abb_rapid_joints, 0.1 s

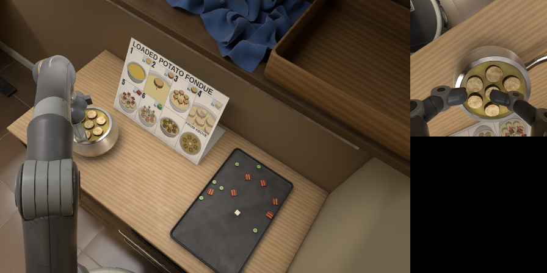R joints -41 33 27 84 -38 78 -26, 369 526 941, 0 1 -100, 28 96 1, 32, tips 0 -29 158, 30 123 158, 0 27 160, -30 121 161. Torso joints 648. Base. Camera 285 -141 1923, 36 35 -87, 79 -61 8
MoveAbsJ [-41.1,33.4,26.8,83.6,-37.9,78.3,-25.7], vmax, fine, tool0;
g_MoveTo 32.1;
Set_thumb [0.0,-28.7,158.0];
Set_index [30.3,123.2,158.3];
Set_middle [0.0,26.6,160.4];
Set_ring [-30.3,120.8,160.5];
Set_torso [648.3];
Set_base [0.0,0.0,0.0];

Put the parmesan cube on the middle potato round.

MoveAbsJ [-35.8,27.8,26.1,90.3,-34.6,76.7,-24.8], vmax, fine, tool0;
g_MoveTo 32.3;
Set_thumb [0.0,-28.6,158.0];
Set_index [30.3,124.3,157.2];
Set_middle [0.0,26.1,160.3];
Set_ring [-30.3,125.5,156.0];
Set_base [0.1,0.0,0.0];
